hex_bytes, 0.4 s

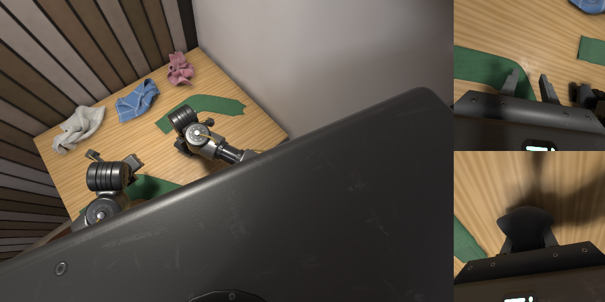R -133 738 319, 0 100 0, 62 0 -78, 40. L -327 656 201, -21 91 37, 75 -9 65, 42. Base. Head -24 68. Camera 1572, 0 93 38, 100 0 0

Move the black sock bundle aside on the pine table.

86F829789800800800A3C8008008008008008009EA800800800800800
